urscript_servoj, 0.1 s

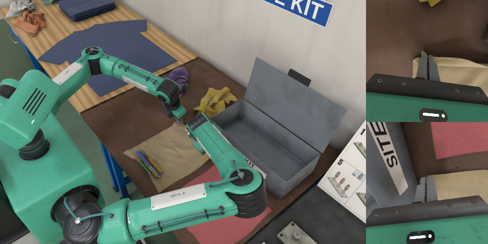R joints 105 33 -114 107 -106 66 -10, 629 -128 39, 39 -1 -92, -92 1 -39, 2. L joints 90 30 -93 101 75 -82 72, 620 87 38, 25 -1 -97, -1 -100 0, 2. Torso joints 505. Base. Camera 49 -682 1012, 43 56 -71, 78 -62 -2
servoj([1.8330, 0.5728, -1.9886, 1.8717, -1.8585, 1.1507, -0.1733]) # right
rq_move(251) # right
servoj([1.5672, 0.5211, -1.6245, 1.7678, 1.3096, -1.4316, 1.2607]) # left
rq_move(250) # left
set_torso([0.505])
set_base([0.000, 0.000, 0.0000])

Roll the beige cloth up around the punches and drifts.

servoj([1.8170, 0.5663, -1.9971, 1.8600, -1.8954, 1.1392, -0.1565]) # right
rq_move(255) # right
servoj([1.5564, 0.5165, -1.6304, 1.7512, 1.2926, -1.4215, 1.2517]) # left
rq_move(255) # left
set_base([0.000, 0.000, 0.0001])
